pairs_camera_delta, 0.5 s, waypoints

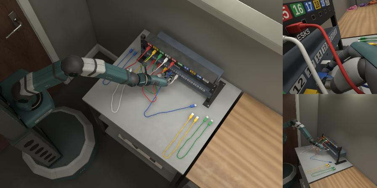R 154 -107 1758, 54 -41 74, 78 57 -25, 0, tips 18 36 124, 22 59 127, 7 44 68. Base. Camera 2480, -1 -38 -92

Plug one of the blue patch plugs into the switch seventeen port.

position x=+1 y=-3 z=+0 rotation rx=-0.1 ry=+0.3 rz=-0.2 grip=-1 thumb thumb_x=+3 thumb_y=+39 thumb_z=-21 index index_x=+2 index_y=-39 index_z=-24 middle middle_x=+0 middle_y=+1 middle_z=-4 | base forward=+0 left=+0 turn_left=+0.0
